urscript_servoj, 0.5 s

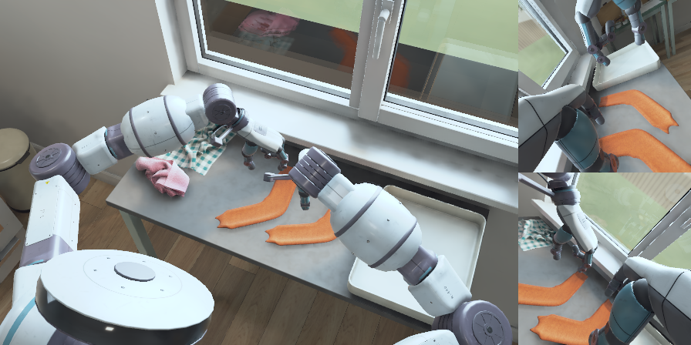R joints 105 43 -61 122 57 -91 54, 689 -75 240, 0 -1 -100, 97 25 0, 47, tips 22 9 153, 21 100 154, 8 54 93. L joints 105 42 -68 96 92 -67 -21, 770 81 163, 0 -1 -100, -34 94 0, 41, tips 21 -15 153, 21 -99 154, 8 -54 93. Torso joints 370. Base. Camera -32 -322 1315, 53 29 -80, 42 -91 -4
servoj([1.8382, 0.7465, -1.0639, 2.1239, 0.9944, -1.5939, 0.9497]) # right
rq_move(153) # right
set_thumb([0.022, 0.009, 0.153]) # right
set_index([0.021, 0.100, 0.154]) # right
set_middle([0.008, 0.054, 0.093]) # right
servoj([1.8405, 0.7413, -1.1861, 1.6832, 1.6052, -1.1680, -0.3604]) # left
rq_move(167) # left
set_thumb([0.021, -0.015, 0.153]) # left
set_index([0.021, -0.099, 0.154]) # left
set_middle([0.008, -0.054, 0.093]) # left
set_torso([0.370])
set_base([0.000, 0.000, 0.0000])

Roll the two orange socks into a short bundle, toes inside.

servoj([1.6642, 0.7692, -1.1408, 2.1850, 0.8710, -1.4042, 0.8397]) # right
rq_move(173) # right
set_thumb([0.021, 0.018, 0.153]) # right
set_index([0.021, 0.096, 0.154]) # right
set_middle([0.009, 0.054, 0.093]) # right
servoj([1.8439, 0.4735, -1.2248, 1.4133, 1.6021, -1.1649, -0.5345]) # left
rq_move(193) # left
set_thumb([0.022, -0.026, 0.153]) # left
set_index([0.022, -0.089, 0.155]) # left
set_middle([0.008, -0.054, 0.092]) # left
set_base([0.000, 0.000, -0.0001])
